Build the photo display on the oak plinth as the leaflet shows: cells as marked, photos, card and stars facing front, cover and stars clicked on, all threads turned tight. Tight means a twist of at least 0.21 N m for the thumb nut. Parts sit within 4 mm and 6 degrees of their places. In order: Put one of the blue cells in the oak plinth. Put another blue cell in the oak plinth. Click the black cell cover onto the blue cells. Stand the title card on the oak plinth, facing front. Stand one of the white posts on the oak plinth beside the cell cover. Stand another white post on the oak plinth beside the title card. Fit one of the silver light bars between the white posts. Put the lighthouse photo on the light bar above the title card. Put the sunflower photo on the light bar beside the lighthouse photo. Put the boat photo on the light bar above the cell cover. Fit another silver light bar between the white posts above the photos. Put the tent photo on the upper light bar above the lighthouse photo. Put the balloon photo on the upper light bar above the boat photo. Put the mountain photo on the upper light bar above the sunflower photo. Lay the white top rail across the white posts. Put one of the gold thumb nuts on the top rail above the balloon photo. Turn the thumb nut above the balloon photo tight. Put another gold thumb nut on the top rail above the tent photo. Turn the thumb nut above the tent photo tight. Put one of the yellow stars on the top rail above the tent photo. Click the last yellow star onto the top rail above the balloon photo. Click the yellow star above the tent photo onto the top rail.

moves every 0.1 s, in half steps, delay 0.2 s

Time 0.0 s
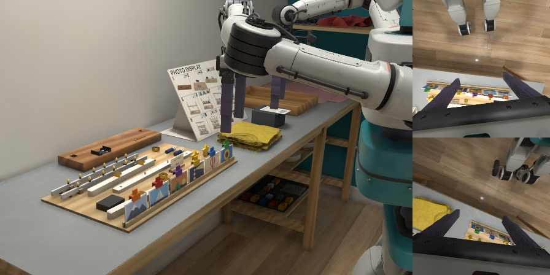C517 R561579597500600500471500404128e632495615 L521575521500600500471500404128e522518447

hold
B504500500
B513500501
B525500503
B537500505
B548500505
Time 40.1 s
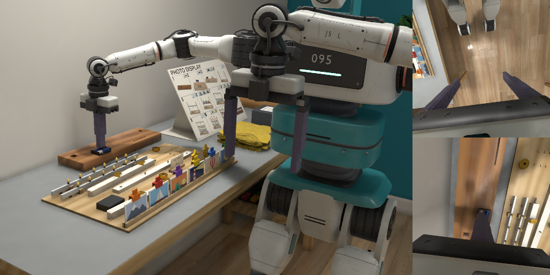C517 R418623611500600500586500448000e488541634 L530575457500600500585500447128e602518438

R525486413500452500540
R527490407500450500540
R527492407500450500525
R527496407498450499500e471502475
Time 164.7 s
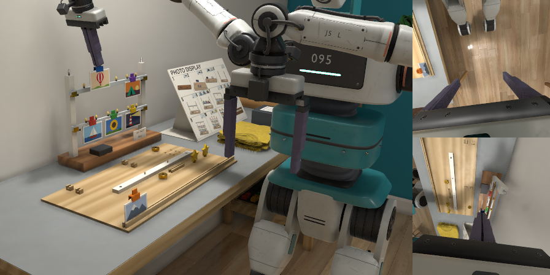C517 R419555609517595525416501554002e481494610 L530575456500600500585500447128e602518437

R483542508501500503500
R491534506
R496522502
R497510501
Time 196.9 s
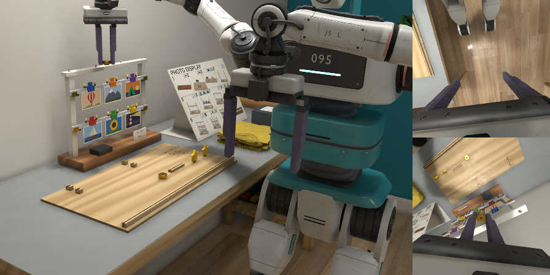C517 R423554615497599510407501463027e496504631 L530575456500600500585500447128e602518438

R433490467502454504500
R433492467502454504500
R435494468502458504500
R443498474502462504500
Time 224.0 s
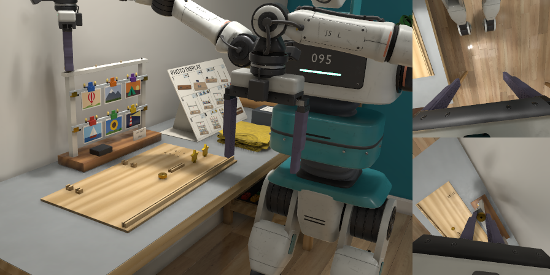C517 R399558599499600501470499595027e473504609 L530575456500600500585500447128e602518437

R500500500500494500500
R500500500500458500500
R500500500500422500500
R500500500500406500500
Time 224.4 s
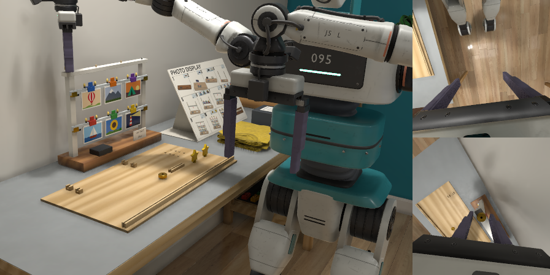C517 R399558599499600501468499595048e473504609 L530575456500600500585500447128e602518437

R500500500501404498500
R500500500501404498500
R500500500501404498500
R500500500500402500500
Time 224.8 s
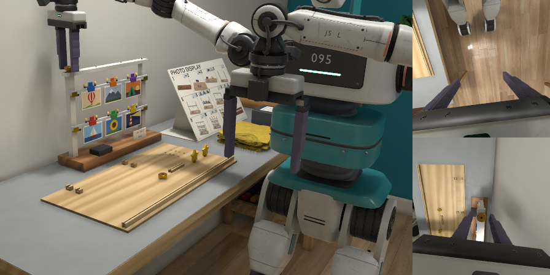C517 R399558599499600501412499548048e472506610 L530575456500600500585500447128e602518437

R500500500502402501500
R500500500503404499500
R500500500501404498500
R500500500501404498500
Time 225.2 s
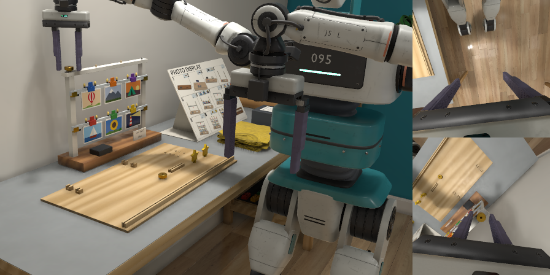C517 R399558599499600500403499475048e472507610 L530575456500600500585500447128e602518437

R500500500501404498500
R500500500500402500500
R500502500500410500500
R500500500502444501500
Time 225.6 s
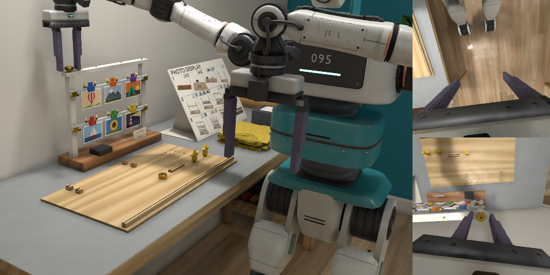C517 R399558599499600500445500416048e472509610 L530575456500600500585500447128e602518437

hold
hold
hold
hold
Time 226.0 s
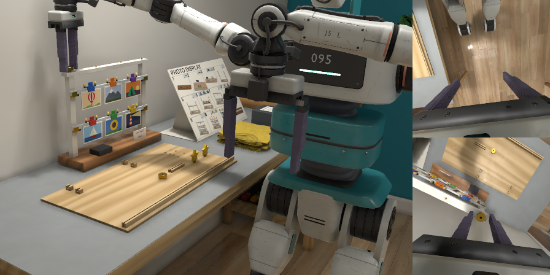C517 R399558599499600501477500403048e472509611 L530575456500600500585500447128e602518437

R501498503501500498460
R501498503500500500460
R500500500500500500460
R500500500500500500462
hold
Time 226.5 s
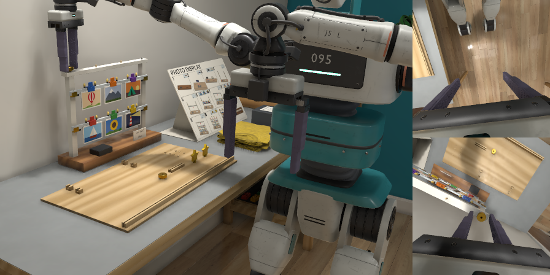C517 R399558599499600501477500403028e472509610 L530575456500600500585500447128e602518437

hold
hold
R500502500
R500502500500506500500
R500504500500542500500
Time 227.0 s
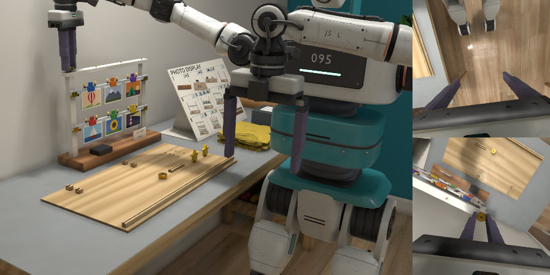C517 R399558599499600501477500403027e472509611 L530575456500600500585500447128e602518437

R498504499500578500500
R500504500498594499500
R500504500497598501500
R500504500499598502500
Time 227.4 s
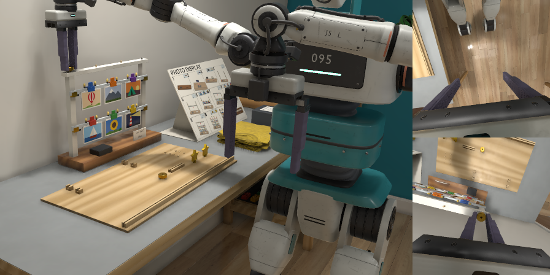C517 R399558599499600501448500414027e472508610 L530575456500600500585500447128e602518437

R498504499500598500500e499500497
R498502499498598499500
R500502500498596499500
R501502503500596500500
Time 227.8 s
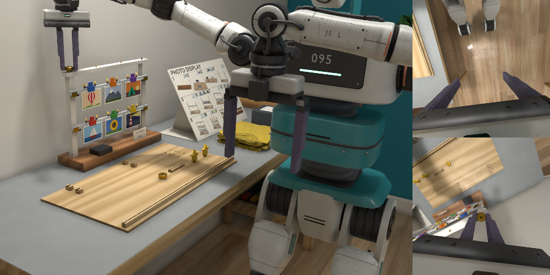C517 R399558599499600501402499481027e472507610 L530575456500600500585500447128e602518437

R502502501500598500500
R500502500499598502500
R500502500497596501500
R500502500498596499500
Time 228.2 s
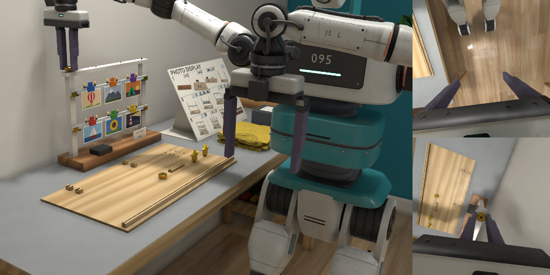C517 R399558599499600501415499553027e473505609 L530575456500600500585500447128e602518437

R500502500500590500521
R500502500500556500500
hold
R500502500500502500500
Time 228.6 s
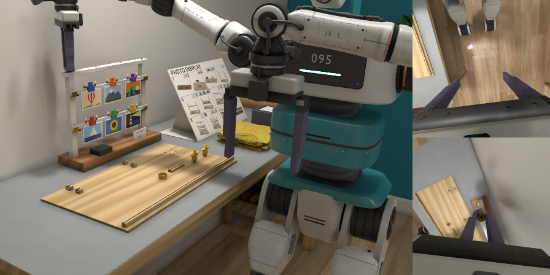C517 R399558599499600501462499592027e473504609 L530575456500600500585500447128e602518437

hold
R500498500500500500500
R498500499500494500500
R498500499500458500500
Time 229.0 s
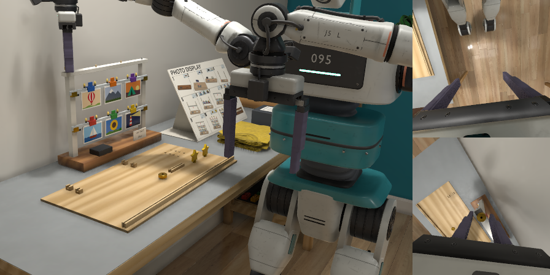C517 R399558599499600501470499595048e473504609 L530575456500600500585500447128e602518437

R500500500500422500500
R500500500500406500500
R500500500501404498500
R500500500501404498500
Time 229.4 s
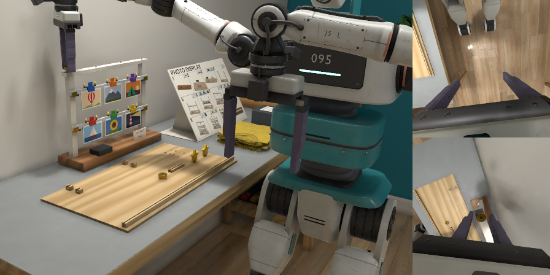C517 R399558599499600500435499576048e473505609 L530575456500600500585500447128e602518437

R500500500502404501500
R500500500500402500500
R502500501501402498500
R500502500503404499500
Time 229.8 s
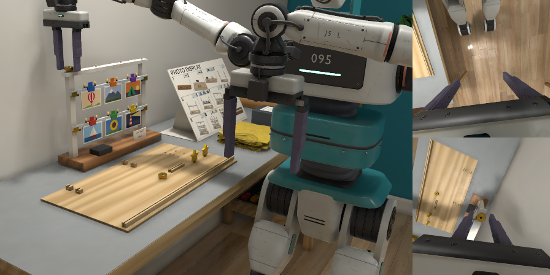C517 R399558599499600500402499522048e473506610 L530575456500600500585500447128e602518437

R500500500503404499500
R500500500501404498500
R500500500501404498500
R500500500500402500500
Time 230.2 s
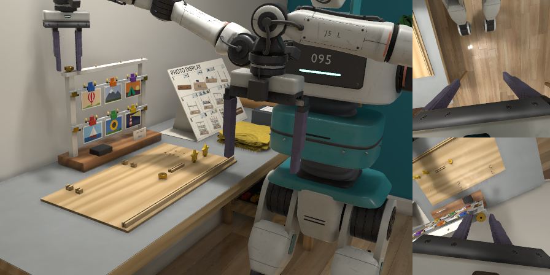C517 R399558599499600501419500442048e472508610 L530575456500600500585500447128e602518437

R500500500500410500500
R500500500501444498500
hold
hold
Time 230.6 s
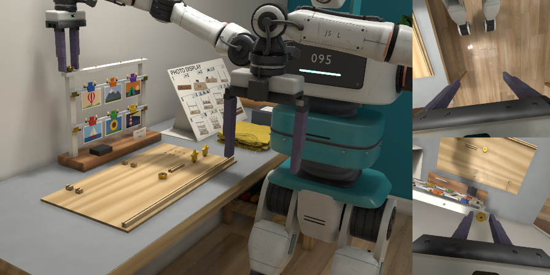C517 R399558599499600500473500404048e471509610 L530575456500600500585500447128e602518437

hold
hold
R500498500500500500460
R500498500500500500460
R502500501500500500460
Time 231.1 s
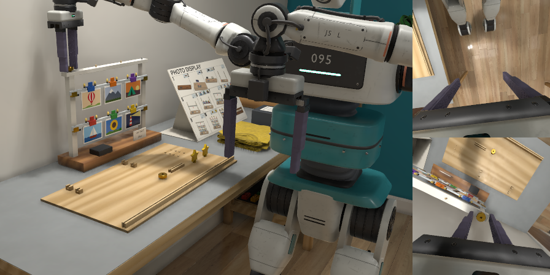C517 R399558599499600501477500403048e471509610 L530575456500600500585500447128e602518437

hold
R500500500500500500465
hold
hold
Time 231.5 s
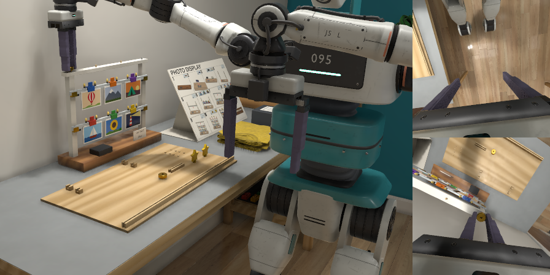C517 R399558599499600501477500403027e471509610 L530575456500600500585500447128e602518437

R500502500
R500502500499508502500
R500502500499542502500
R498502499500578500500
R498502499500594500500e499500497
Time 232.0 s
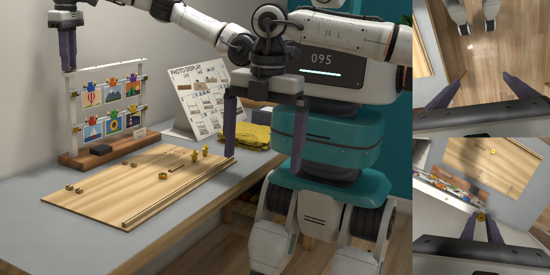C517 R399558599499600500470500405027e472509611 L530575456500600500585500447128e602518437

R500502500500596500500
R500502500499596502500
R500502500499596502500
R500502500498596499500
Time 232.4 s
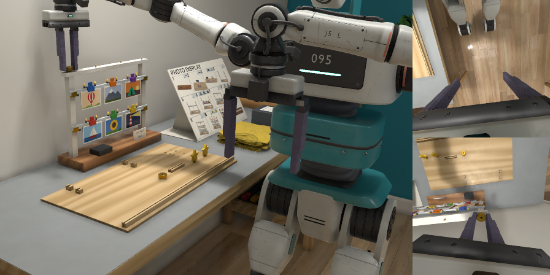C517 R399558599499600501415499447027e472508610 L530575456500600500585500447128e602518437

R499502502498598499500
R500502500500598500500
R502502501500596500500
R502502501500596500500
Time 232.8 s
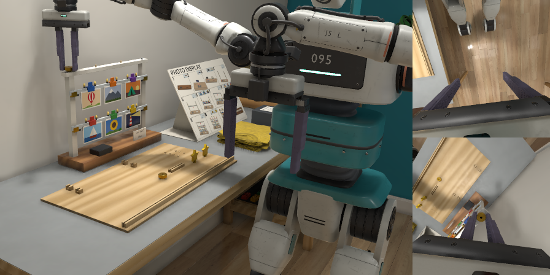C517 R399558599499600500402499518027e472506609 L530575456500600500585500447128e602518437

R500502500497596501500
R500502500497596501500
R500502500500590500521
R498502499500556500500
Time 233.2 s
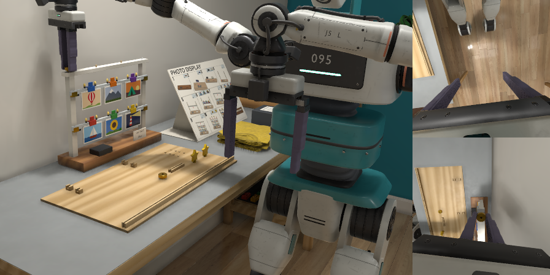C517 R399558599499600501432499574027e473505609 L530575456500600500585500447128e602518437

R500502500500520500500
hold
hold
hold
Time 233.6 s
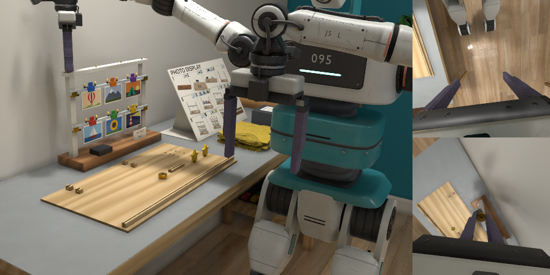C517 R399558599499600501470499596032e473504609 L530575456500600500585500447128e602518437

R498498499500492500500
R498498499500458500500
R500500500500422500500
R500500500500406500500
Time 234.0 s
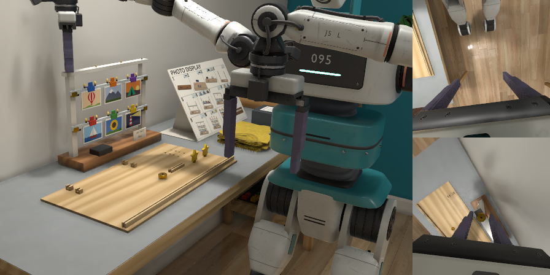C517 R399558599499600501464499593048e473504609 L530575456500600500585500447128e602518437

R500500500501404498500
R500500500501404498500
R500502500501404498500
R500500500500402500500
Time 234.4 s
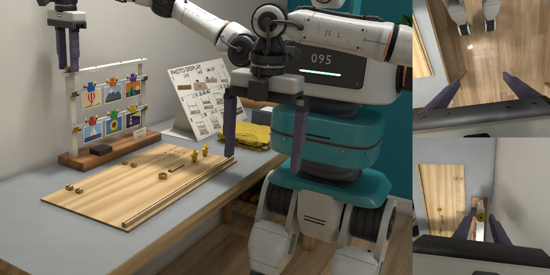C517 R399558599499600501412499547048e472506609 L530575456500600500585500447128e602518437

R502500501500402500500
R500500500503404499500
R500500500503404499500
R500500500501404498500
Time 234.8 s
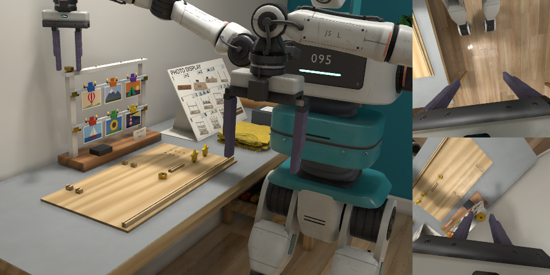C517 R399558599499600500403499475048e472507610 L530575456500600500585500447128e602518437

R500500500500404500500
R500500500500404500500
R500500500501410498500
R500502500501444498500
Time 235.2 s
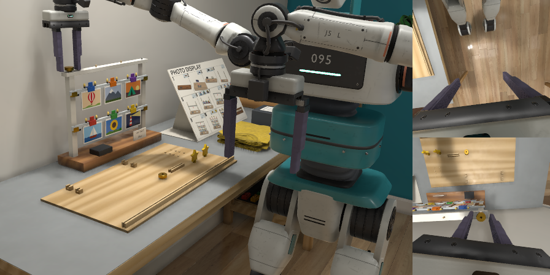C517 R399558599499600500438500422048e472508610 L530575456500600500585500447128e602518437

hold
R500498500502498501500
R500498500
R500500500500500500500
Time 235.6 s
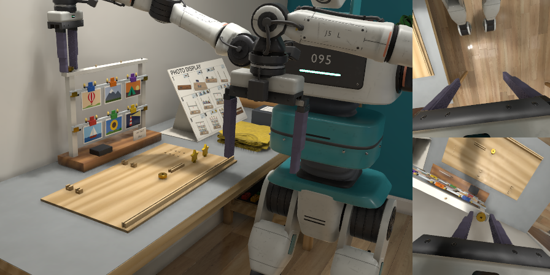C517 R399559599499600500476500403048e471509610 L530575456500600500585500447128e602518437

hold
hold
R502498501
R503498499500500500460
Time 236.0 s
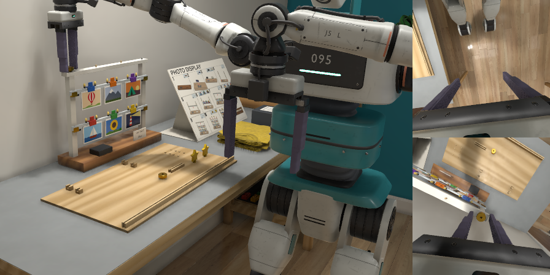C517 R399558599499600501477500403048e471509610 L530575456500600500585500447128e602518437

R500498500500500500460
R500500500500500500460
R500500500500500500463
hold
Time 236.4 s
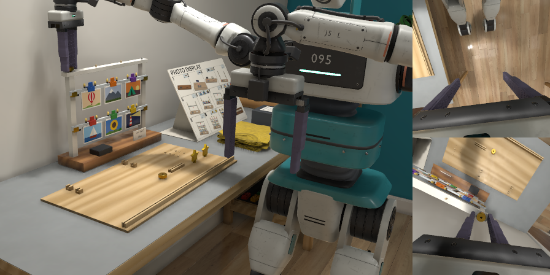C517 R399558599499600501477500403027e472509610 L530575456500600500585500447128e602518437

hold
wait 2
R500502500500508500500
R500502500500542500500e501508503
R500502500499578502500
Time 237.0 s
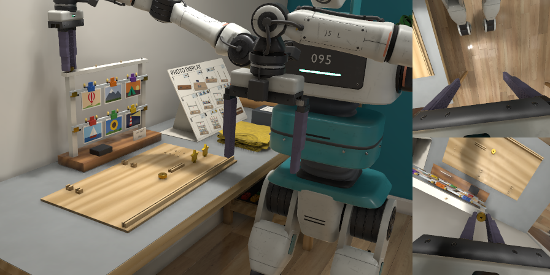C517 R399558599499600501476500403027e472509610 L530575456500600500585500447128e602518437

R500502500499594502500
R500502500500596500500
R498502499498596499500
R500502500498596499500
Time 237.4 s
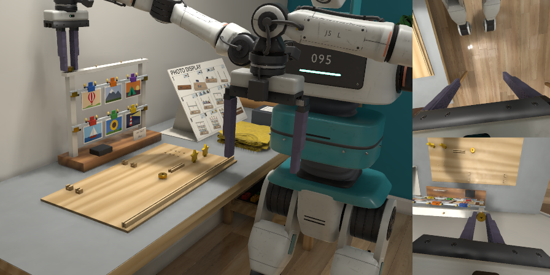C517 R399558599499600501427499432027e472509611 L530575456500600500585500447128e602518437

R500502500500596500500
R500502500500598500500
R500502500500598500500
R502502501497596501500
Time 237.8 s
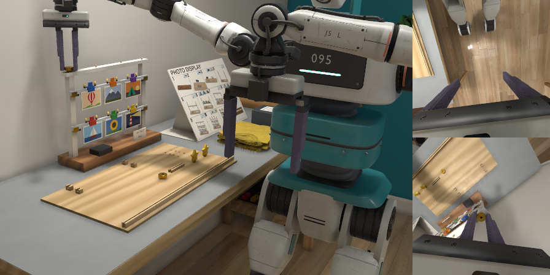C517 R399558599499600501400499499027e472507610 L530575456500600500585500447128e602518437

R502502501497596501500
R500502500498596499500
R498502499498598499500
R500502500500590500521
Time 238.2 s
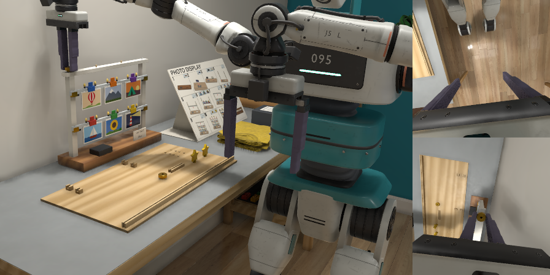C517 R399558599499600500420499560027e473506610 L530575456500600500585500447128e602518437

R500502500500556500500
R500502500
hold
hold
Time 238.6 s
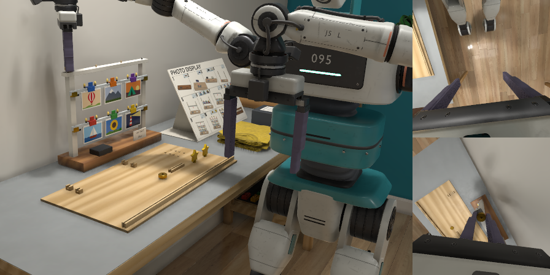C517 R399558599499600501470499595039e473504609 L530575456500600500585500447128e602518437

hold
R500500500500494500500
R500500500500460500500
R500500500500422500500
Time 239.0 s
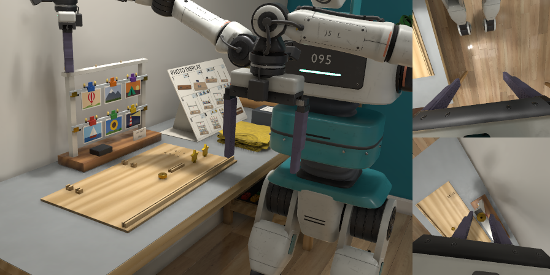C517 R399558599499600501468499595048e473504609 L530575456500600500585500447128e602518437

R500500500500406500500
R500500500501402498500
R500500500503402499500
R500500500502404501500
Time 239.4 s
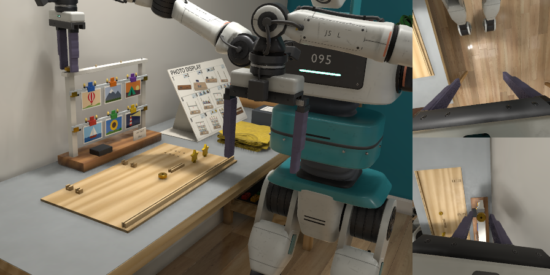C517 R399558599499600500417499555048e472506609 L530575456500600500585500447128e602518437

R500500500500404500500
R500500500501404498500
R500500500501404498500
R500500500501404498500
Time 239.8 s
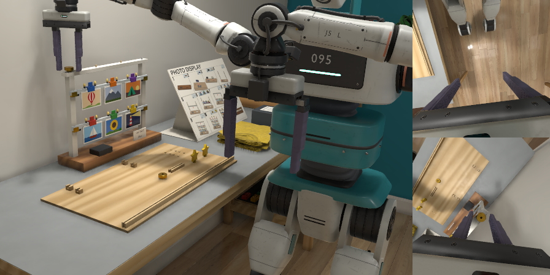C517 R399558599499600500401499484048e472507610 L530575456500600500585500447128e602518437

R500500500503402499500
R500500500503402499500
R500500500500404500500
R502500501500410500500
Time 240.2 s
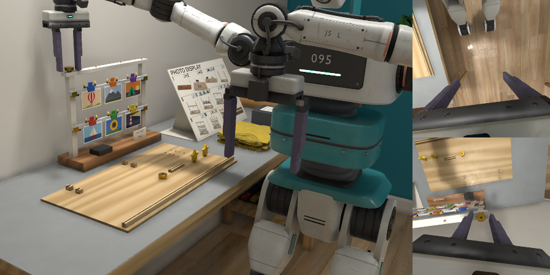C517 R399558599499600501438500421048e472508610 L530575456500600500585500447128e602518437

R502500501501444498500
hold
hold
hold
